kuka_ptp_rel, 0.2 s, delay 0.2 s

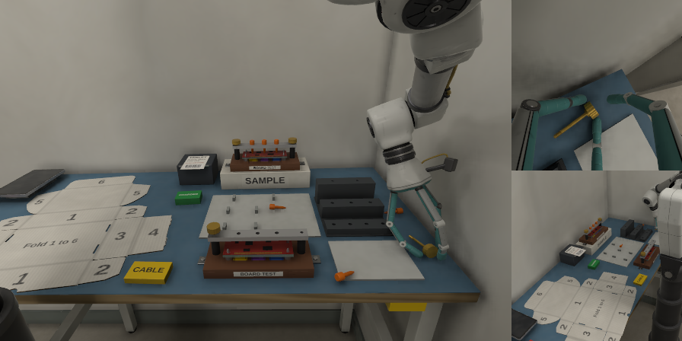R joints 59 74 -98 57 -103 69 43, 303 -744 18, -34 -33 -88, -64 77 -4, 39, tips 0 -26 200, 22 13 200, -22 13 199. Torso joints 530. Base. Camera -218 -435 435, 91 11 -41, 10 -99 -4

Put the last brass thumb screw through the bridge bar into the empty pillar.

GRIP(27.2)
SET_thumb({thumb_x 0.0, thumb_y 1.9, thumb_z -0.9})
SET_index({index_x -2.3, index_y -1.3, index_z -1.0})
SET_middle({middle_x 2.2, middle_y -0.3, middle_z -0.9})
